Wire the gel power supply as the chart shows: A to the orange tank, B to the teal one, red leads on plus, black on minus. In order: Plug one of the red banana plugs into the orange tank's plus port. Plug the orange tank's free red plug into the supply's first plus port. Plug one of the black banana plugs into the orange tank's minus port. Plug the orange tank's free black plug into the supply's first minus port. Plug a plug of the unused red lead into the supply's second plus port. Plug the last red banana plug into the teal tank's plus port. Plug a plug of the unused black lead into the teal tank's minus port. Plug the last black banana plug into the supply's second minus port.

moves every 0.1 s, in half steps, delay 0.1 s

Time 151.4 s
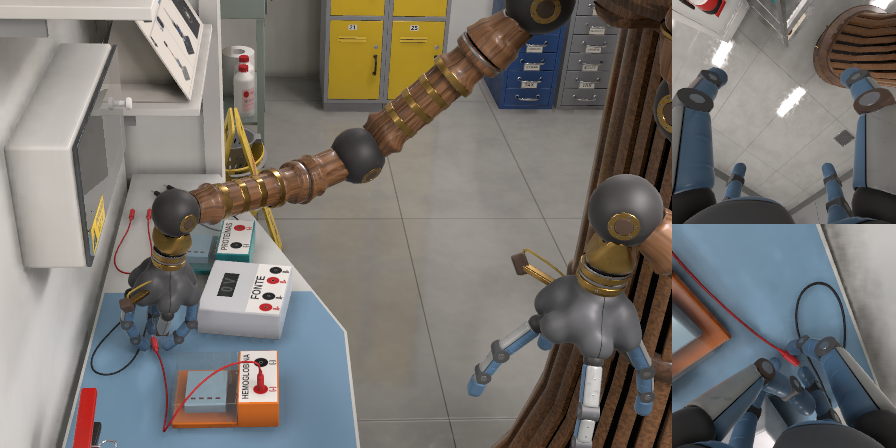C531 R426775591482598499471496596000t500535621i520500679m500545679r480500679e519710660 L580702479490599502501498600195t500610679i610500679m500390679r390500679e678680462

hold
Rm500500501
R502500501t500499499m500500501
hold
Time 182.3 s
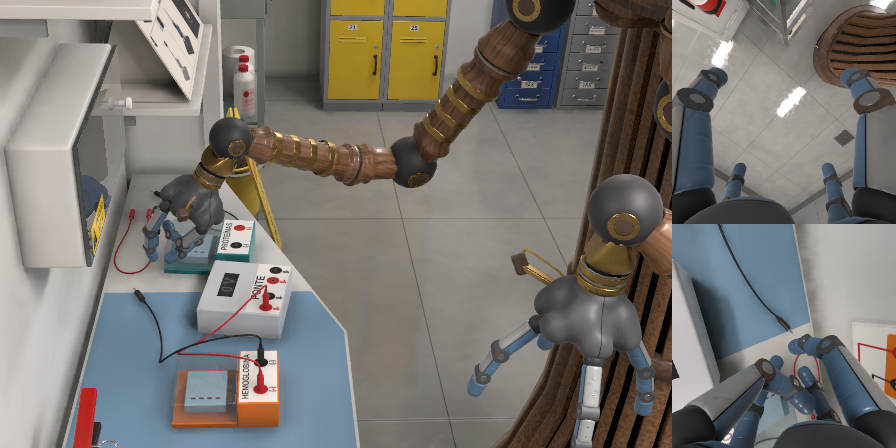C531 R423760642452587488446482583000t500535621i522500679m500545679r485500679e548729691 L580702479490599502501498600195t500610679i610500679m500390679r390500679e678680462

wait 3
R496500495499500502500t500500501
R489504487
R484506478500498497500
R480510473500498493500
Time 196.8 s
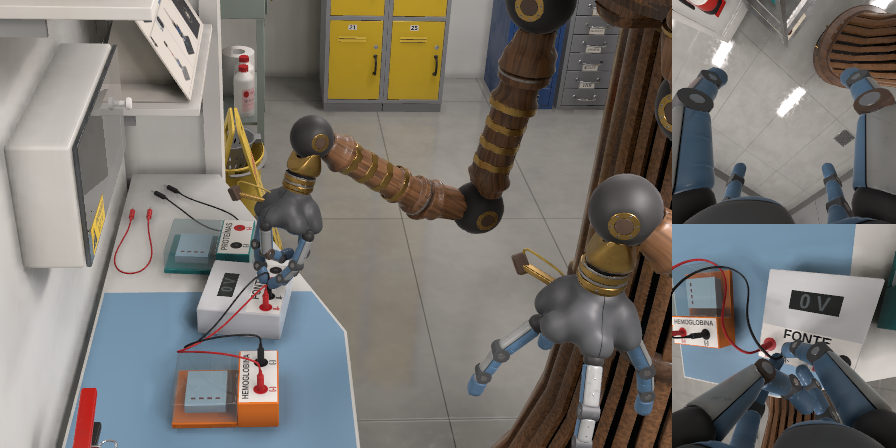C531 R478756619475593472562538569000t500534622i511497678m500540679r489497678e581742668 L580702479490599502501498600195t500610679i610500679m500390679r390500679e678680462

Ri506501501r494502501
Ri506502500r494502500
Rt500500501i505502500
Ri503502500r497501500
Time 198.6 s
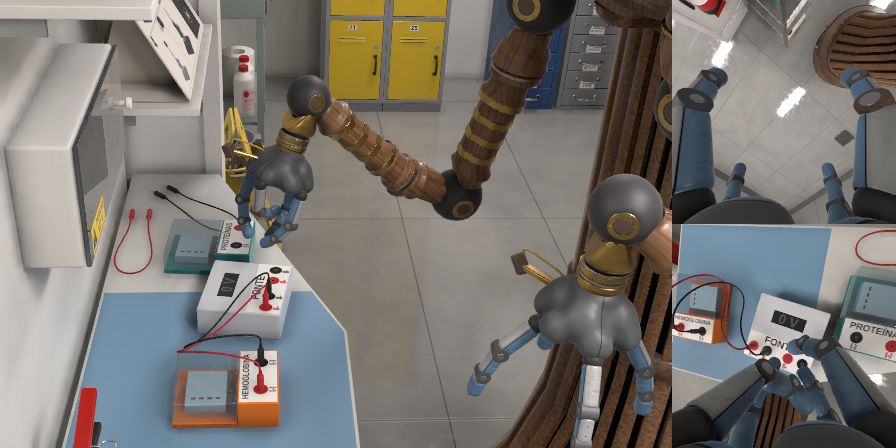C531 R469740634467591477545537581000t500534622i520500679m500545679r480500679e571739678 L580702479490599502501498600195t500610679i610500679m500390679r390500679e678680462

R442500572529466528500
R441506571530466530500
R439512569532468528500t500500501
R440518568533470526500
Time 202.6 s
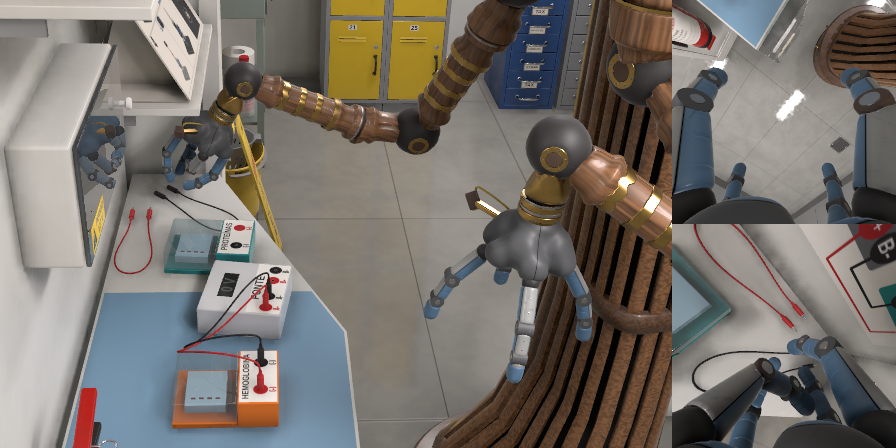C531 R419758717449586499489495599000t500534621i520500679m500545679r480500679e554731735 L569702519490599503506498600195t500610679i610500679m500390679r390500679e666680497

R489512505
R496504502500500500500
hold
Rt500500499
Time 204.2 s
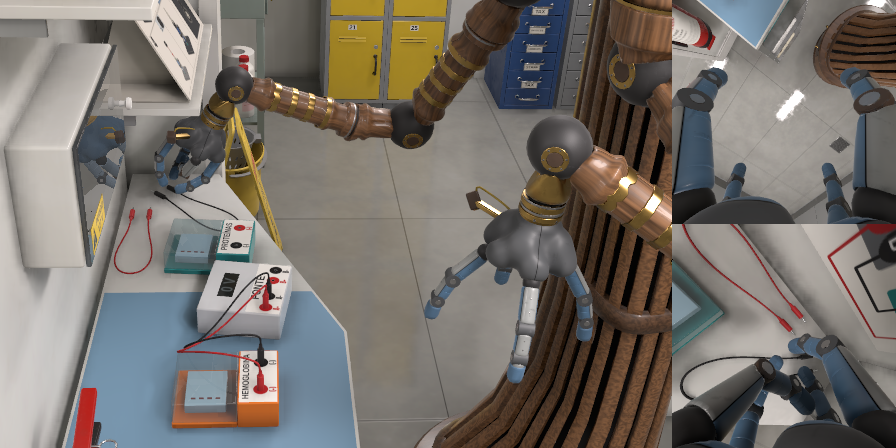C531 R417761717450587499489495599000t500534621i522500679m500545679r485500679e550729738 L570702519490599503506498600195t500610679i610500679m500390679r390500679e666680497

R486504492500500507500t500500501
R478506486
R470506483500500497500
R467510481
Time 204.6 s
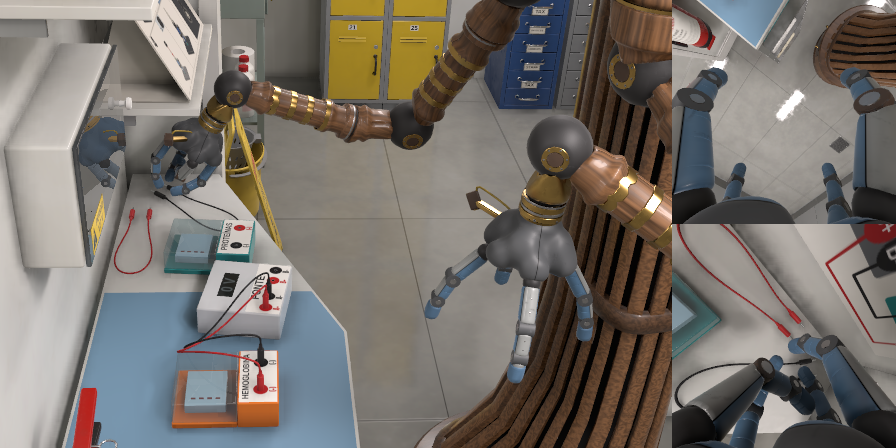C531 R413762715447585499489495599000t500534621i522500679m500545679r485500679e549728737 L570702519490599503506498600195t500610679i610500679m500390679r390500679e666680497

R469514482501500496500
R472520484501500486500t500500499
R475522487501500478500
R482524491501500478500
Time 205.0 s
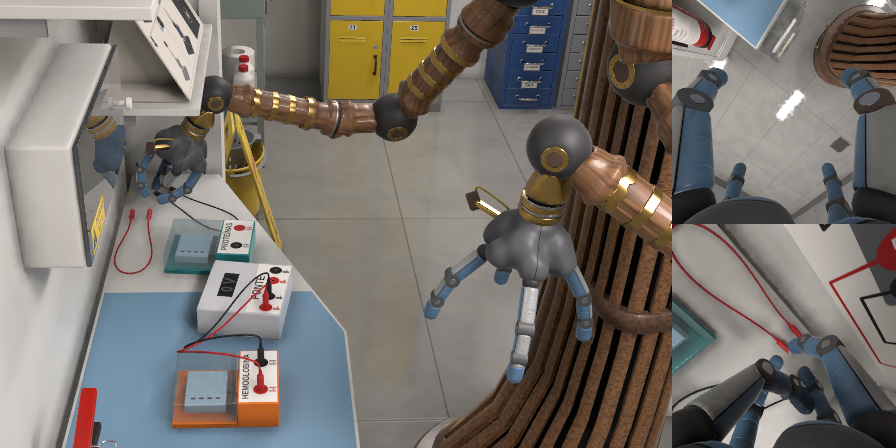C531 R406766711454589499489495599000t500534622i522500679m500545679r485500679e539723737 L569702519490599503506498600195t500610679i610500679m500390679r390500679e666680497

R488526496501500481500
R491522498501500478500t500500501e445456497
R496516499501500476500
R499514502
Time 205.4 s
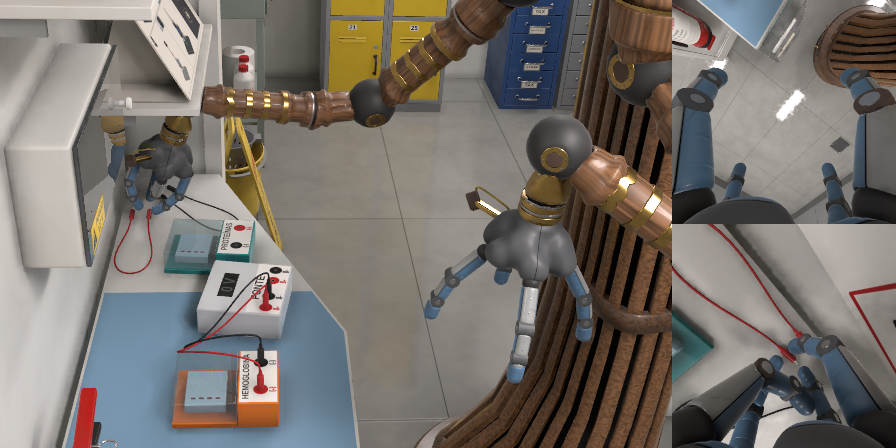C531 R403772710469595500488496599000t500534621i522500679m500545679r485500679e526714736 L569702519490599503506498600195t500610679i610500679m500390679r390500679e667680497

R502516501501498496500
R505514504
R503508502500500500500t500500499
R502506501t500500498
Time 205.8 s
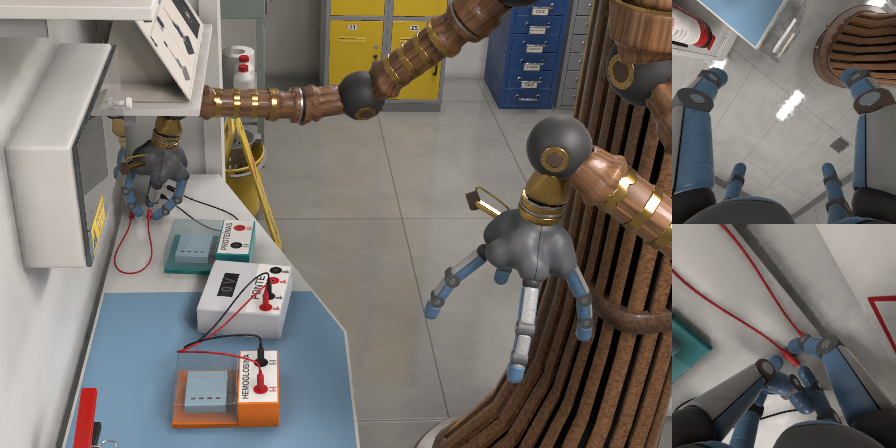C531 R403775710475597501487496599000t500534622i522500679m500545679r485500679e522711735 L569702519490599503506498600195t500610679i610500679m500390679r390500679e667680497

Rt500500499
R502502501
Rt500500501m500499501
Rt500500501m499499501
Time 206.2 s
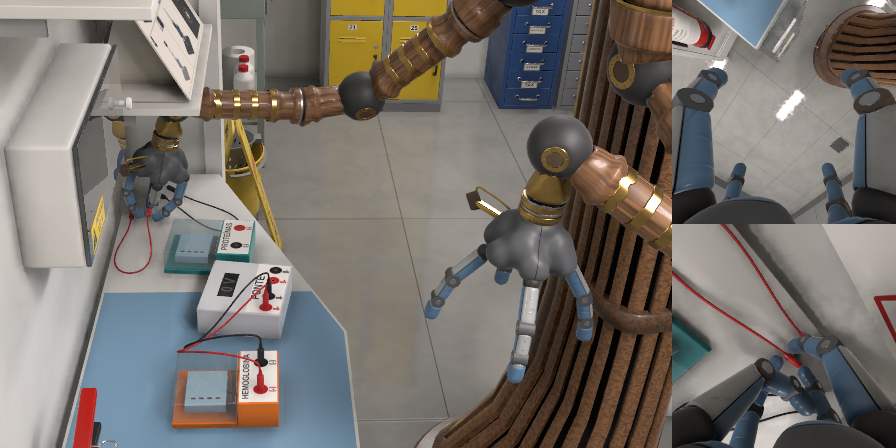C531 R403776710475597501488496599000t500534620i522500679m500545679r485500679e522711735 L570702519490599503506498600195t500610679i610500679m500390679r390500679e667680497

Rt500500501
Ri494500500r503500500
Rm499500500
Rt500500499i494500500m499501500
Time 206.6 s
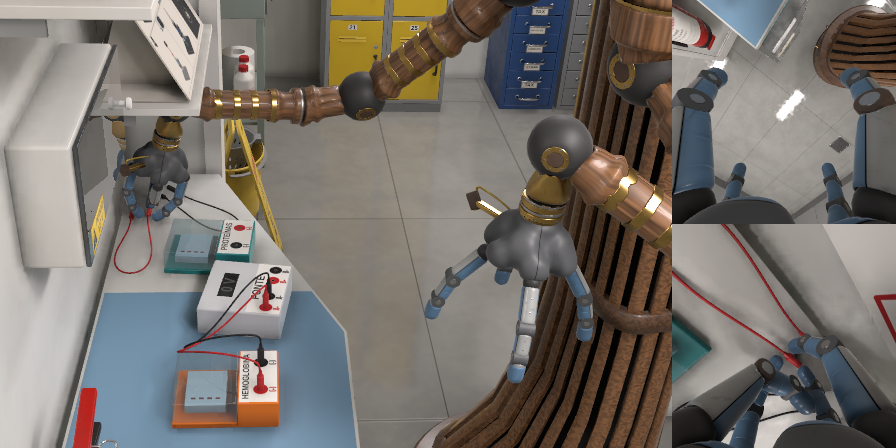C531 R403776710475597501488496599000t500534622i521500679m500544679r486500679e522711735 L570702519490599503506498600195t500610679i610500679m500390679r390500679e667680497

Ri494500500
Rm499501499
hold
Rt500500501i498500499
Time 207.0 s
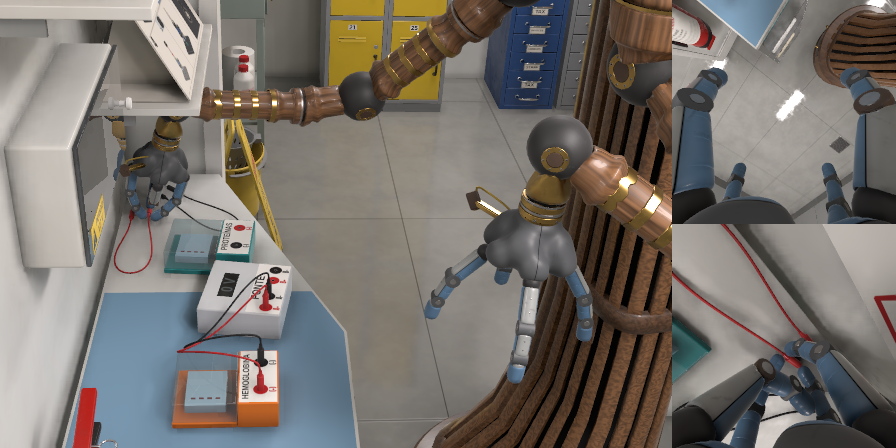C531 R403776710475597501488496599000t500535621i514500680m499545678r488500679e522711735 L570702519490599503506498600195t500610679i610500679m500390679r390500679e667680497

Rm500501501
Rm501500502
Rm501499502r500501500
R502500501i498500499
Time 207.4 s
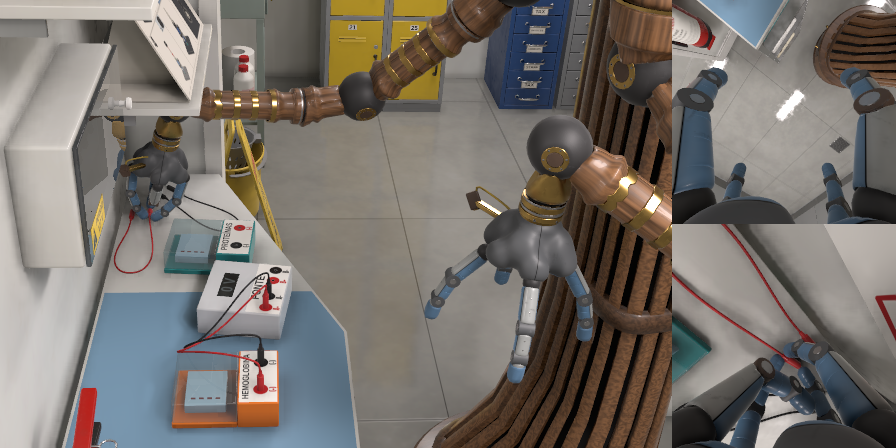C531 R403776710475597501488496599000t500534622i513500679m500545679r488500679e522711735 L570702519490599503506498600195t500610679i610500679m500390679r390500679e667680497

Rt500500499m501499501
Ri497501499
Ri490501496m502499500r509500496
Ri490501495m502499499r511500494
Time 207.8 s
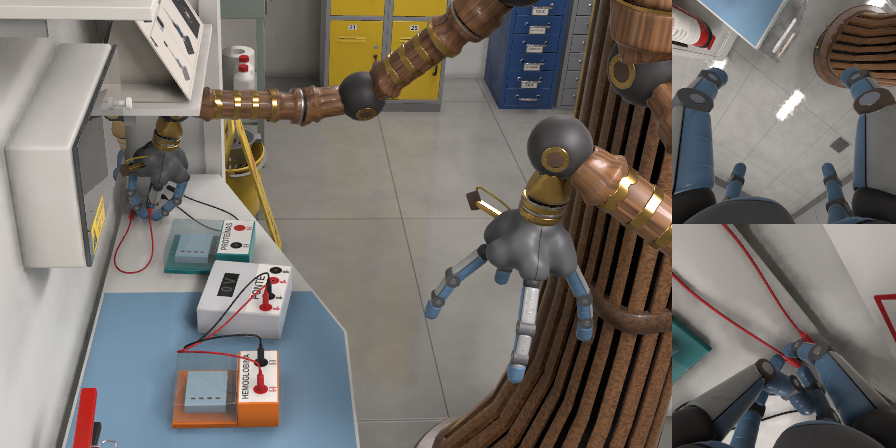C531 R403776710475597501488496599000t500535621i512500679m500545680r488500679e522711735 L570702519490599503506498600195t500610679i610500679m500390679r390500679e667680497

Rt500500501i488501494m501500498r512500493
Ri487501492r513500492
Rm499500498
Rm498500499
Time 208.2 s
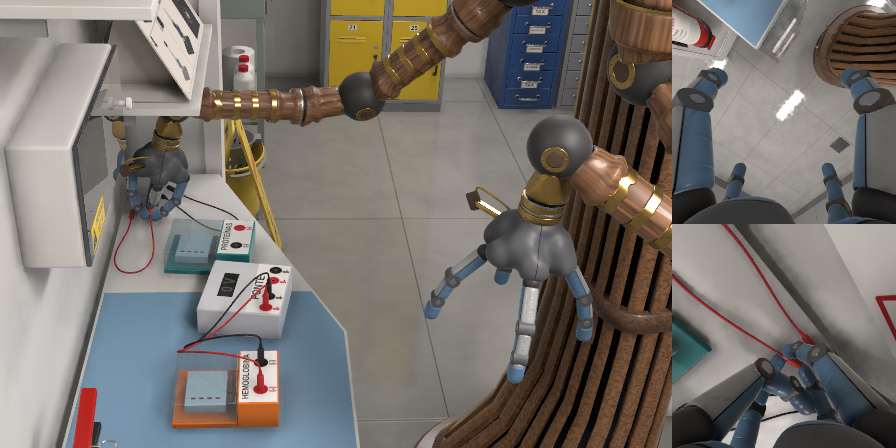C531 R403776710475597501488496599000t500535621i510500679m501545678r489500678e522711735 L569702519490599503506498600195t500610679i610500679m500390679r390500679e667680497

hold
Rt500500499i492500495m499499502r510500495
Ri488499493m500496502r512499494
Ri487499492m500494501r512499492
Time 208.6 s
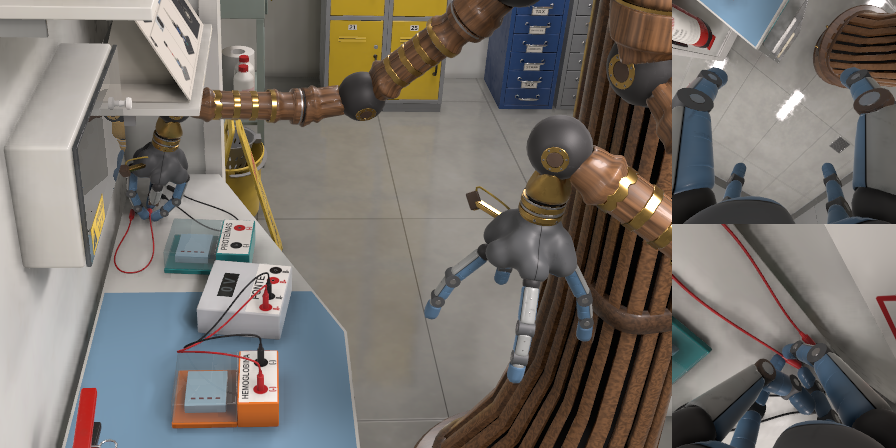C531 R403776709475597501488496599000t500535621i510500678m500545678r489500678e522711735 L570702519490599503506498600195t500610679i610500679m500390679r390500679e667680497

Rm500496501r513499492
Rt500500501m500499501r513500492
Ri487502492m501501501r513502492
hold
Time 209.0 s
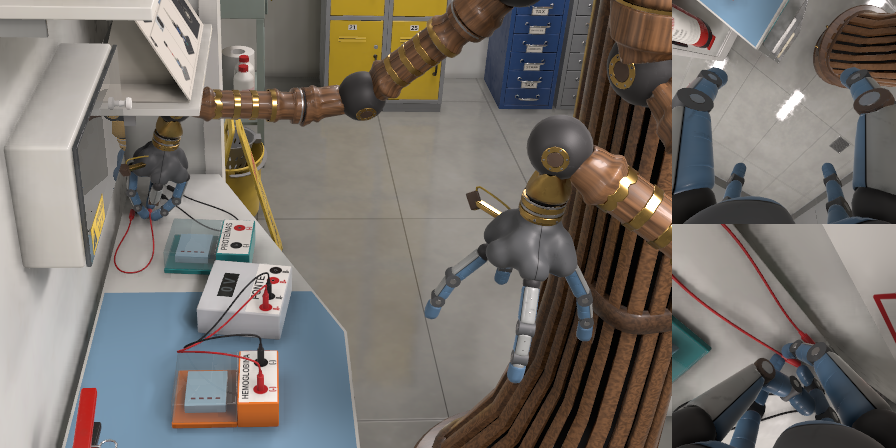C531 R403776710475597501488496599000t500535621i510499678m500542679r489499678e522711735 L570702519490599503506498600195t500610679i610500679m500390679r390500679e667680497

R503498500
R504492501
R506480502498500506500t500500499i494500497m500502499r507500497
R510470503498500513500i489499494m499503498r511499494
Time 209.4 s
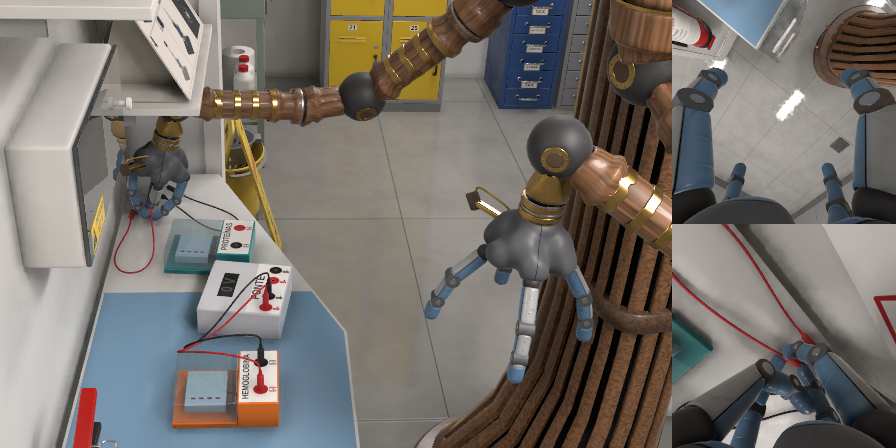C531 R404775709475597501488496599000t500534622i510500678m501544680r489501678e522711735 L569702519490599503506498600195t500610679i610500679m500390679r390500679e667680497

R516460505498500526500i488499493m499501499
R519454501496500539500i487499492r513499492e583558511
R522446501495500548500t500500501
R523440502495500548500i487500492
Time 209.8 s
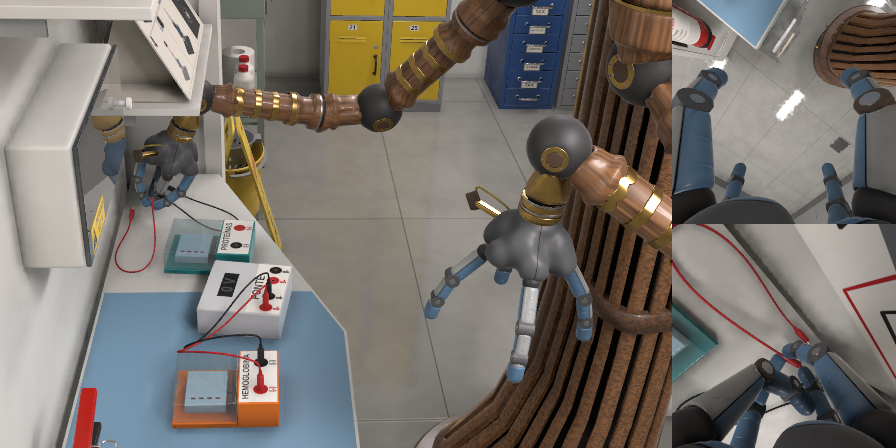C531 R406767710458591499489495599000t500535621i510499678m500545679r489500678e535720737 L570702519490599503506498600195t500610679i610500679m500390679r390500679e667680497

R528442498498500530500
R535448496499502512500
R548448488492502501500
R567446477480502497500e534518490
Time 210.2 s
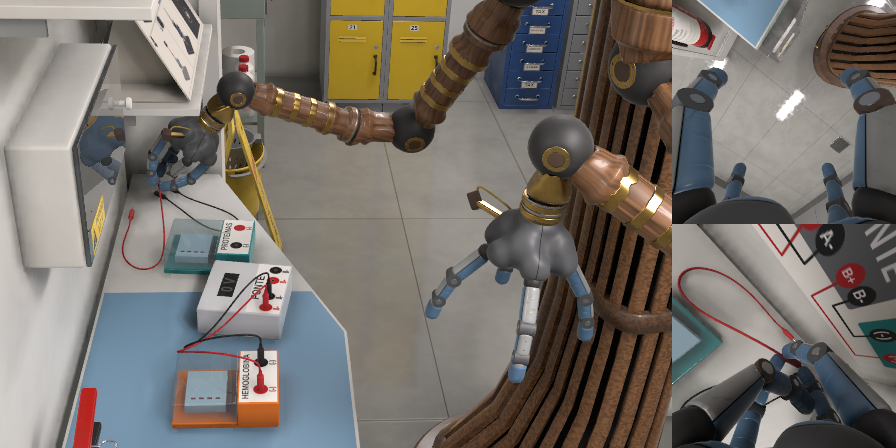C531 R411754709438579497490495599000t500535622i510499678m500545679r489499678e551730734 L570702519490599503506498600195t500610679i610500679m500390679r390500679e667680497

R576448467471502496500e539520487
R578458458465502494500
R578468451463502490500
R579476446461502489500
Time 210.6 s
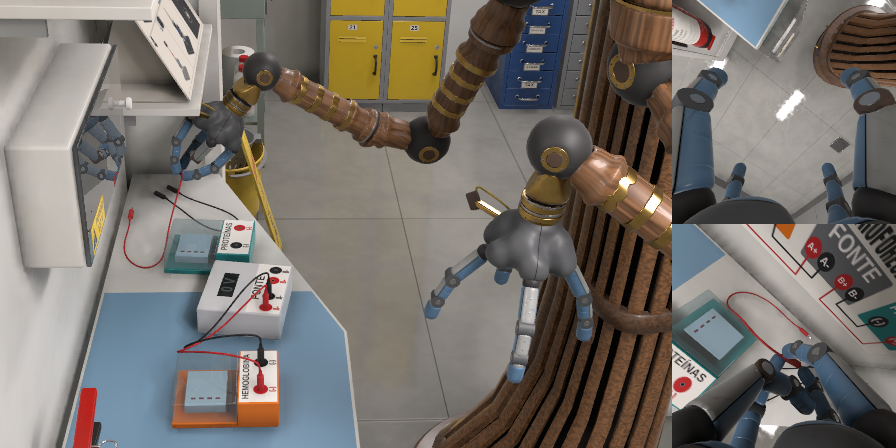C531 R427744701440578483492515598000t500535622i510499678m500545679r489499678e561735730 L570702519490599503506498600195t500610679i610500679m500390679r390500679e666680497

R577484442461502486500
R577490440462502484500
R575494438462500484500
R575496438462500484500
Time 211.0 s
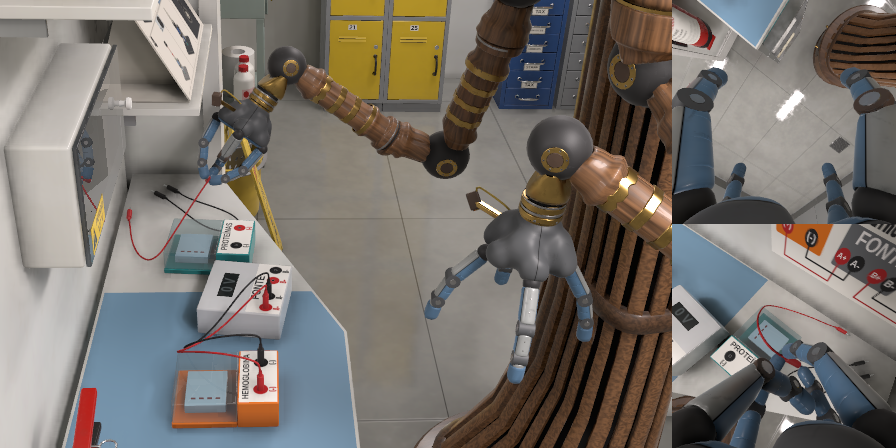C531 R443740688446575463497543590000t500535622i510499678m500545679r489499678e571740720 L570702519490599503506498600195t500610679i610500679m500390679r390500679e666680497

R574500436461500482500
R573506434463500480500
R572508432465498480500
R571510430467498478500
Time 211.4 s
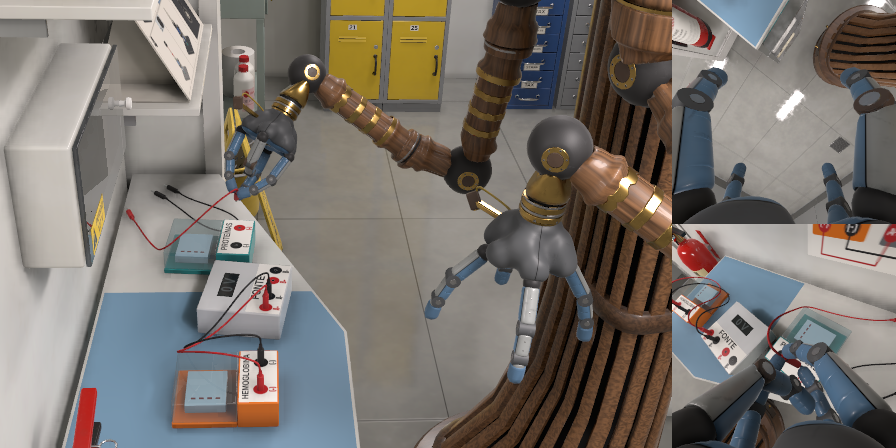C531 R459739673454568443504566575000t500535622i510499678m500545679r489499678e583742709 L570702519490599503506498600195t500610679i610500679m500390679r390500679e666680497

R570514432465498477500
R568516434467496478500e549498439
R561518441474496481500
R552518449482498487500
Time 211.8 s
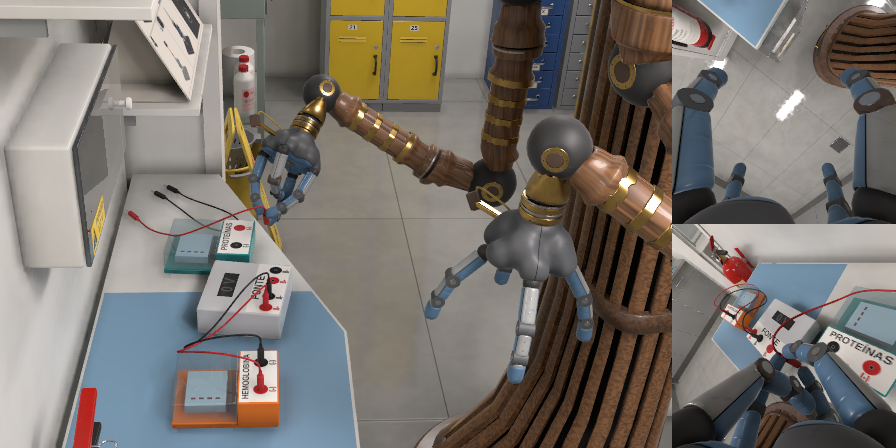C531 R475742657465558427516581557000t500535622i510499678m500545679r489499678e594743696 L570702519490599503506498600195t500610679i610500679m500390679r390500679e666680496

R541518461490498493500
R527514473
R514510488
R506506499
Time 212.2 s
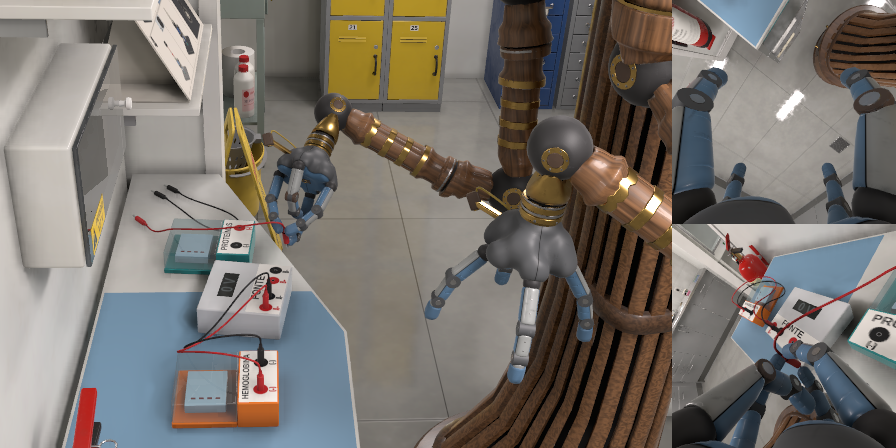C531 R484745648469554422520584550000t500535622i510499678m500545679r489499678e603741686 L570702519490599503506498600195t500610679i610500679m500390679r390500679e666680496

hold
hold
hold
hold
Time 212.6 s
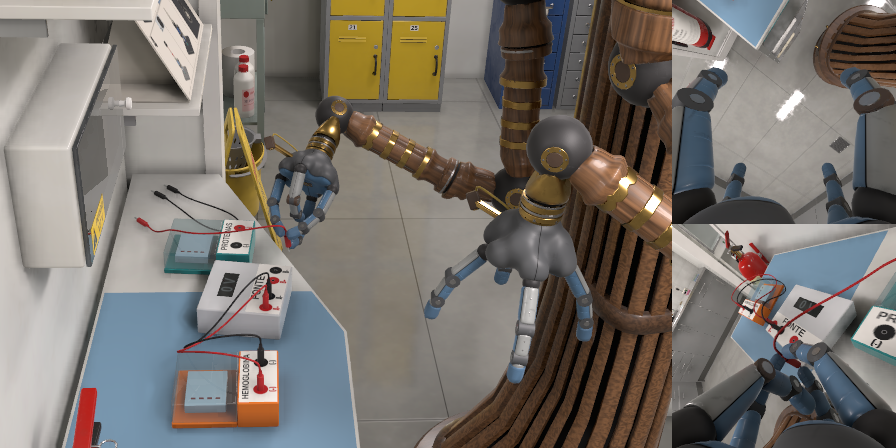C531 R484746647469554422520584550000t500535622i510499678m500545679r489499678e604741686 L569702519490599503506498600195t500610679i610500679m500390679r390500679e666680496

Ri493501496m500495500r508501496
Ri488502494r512502494
Rt500500499i488502493r513502493
Ri487501492m501496499
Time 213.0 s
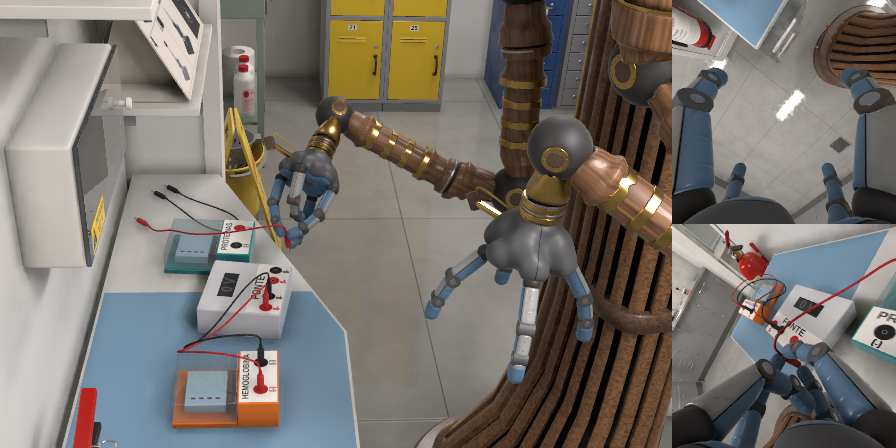C531 R484746647469554422520584550000t500535622i511500679m500542679r489500679e603741686 L570702519490599503506498600195t500610679i610500679m500390679r390500679e666680496

Rm500498500
Ri487499492m500499500r513499492
hold
hold
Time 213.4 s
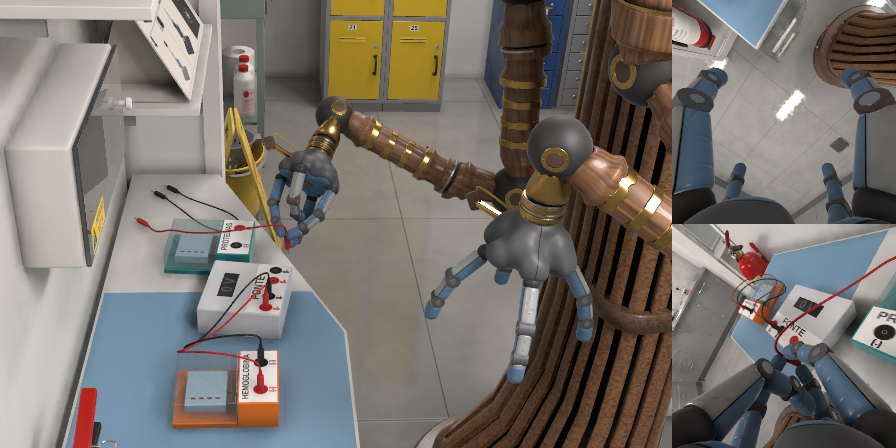C531 R484746647469554422520584550000t500535621i510501678m500539679r490501679e603741686 L570702519490599503506498600195t500610679i610500679m500390679r390500679e666680496

hold
hold
R492500477
R483500453502500501500
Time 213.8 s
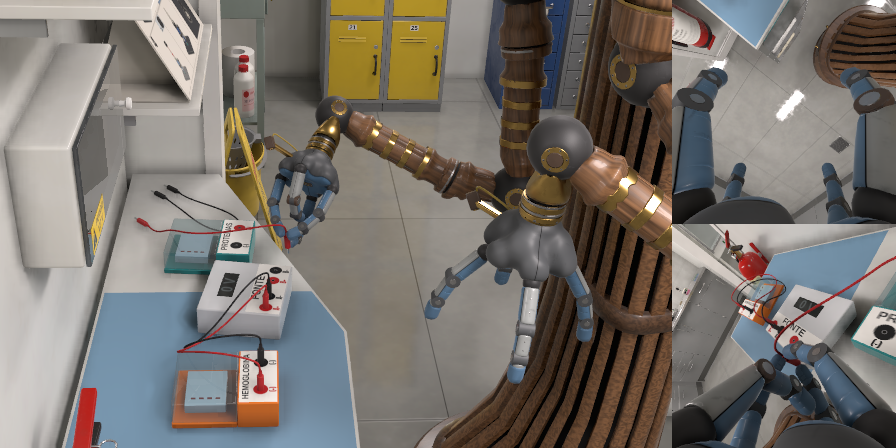C531 R484746647469554422520584550000t500534621i510501678m500539679r490500679e603741686 L570702519490599503506498600195t500610679i610500679m500390679r390500679e666680496

R478502442
R479506445502500501500
R482510457500500503500
R487510471500500503500
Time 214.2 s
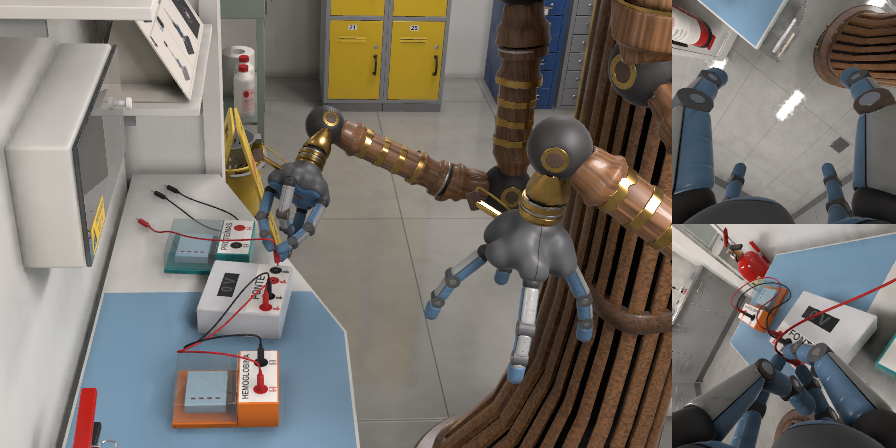C531 R479748634469555422520583552000t500535621i510500678m500539679r490500679e600742690 L569702519490599503506498600195t500610679i610500679m500390679r390500679e666680496

R493510485
R499508494
R503508500
R503508502
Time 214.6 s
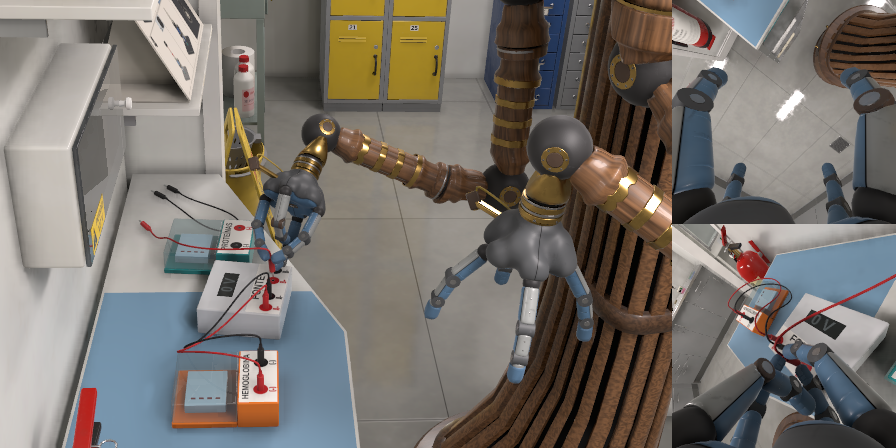C531 R478750631469555423519583552000t500534621i510500678m500539679r490500679e599742691 L570702519490599503506498600195t500610679i610500679m500390679r390500679e666680496

R502508504502500501500
R502506504503500500500
R500506503507500498500
R500504503510500497500
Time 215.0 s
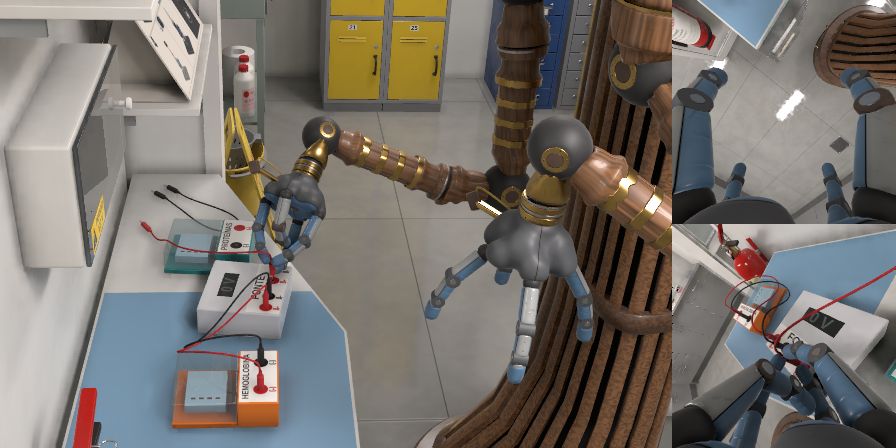C531 R478752631469557423519582553000t500535621i510500678m500539679r490500679e599742691 L570702519490599503506498600195t500610679i610500679m500390679r390500679e666680496

R500502503507500498500
hold
hold
hold
R506500509505500496500
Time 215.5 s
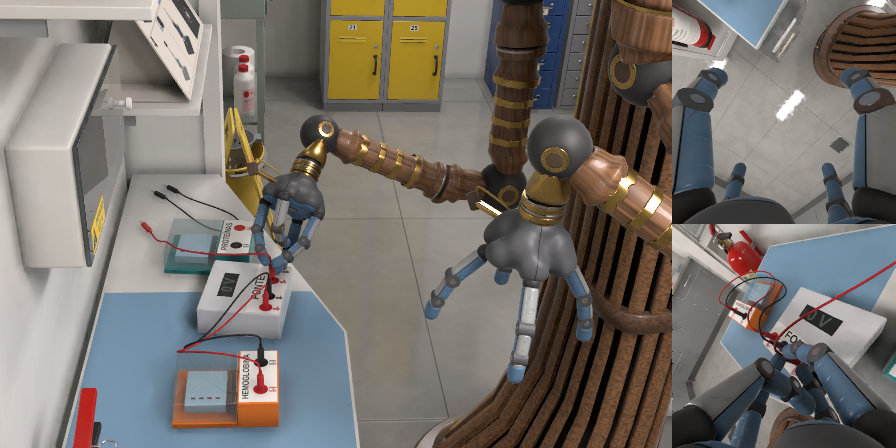C531 R478753631470560426520580556000t500535621i510500678m500539679r490500679e598742692 L570702519490599503506498600195t500610679i610500679m500390679r390500679e666680496

R507500515512502491500
R505500511521502488500
R500502503529500487500
R500502497532498486500
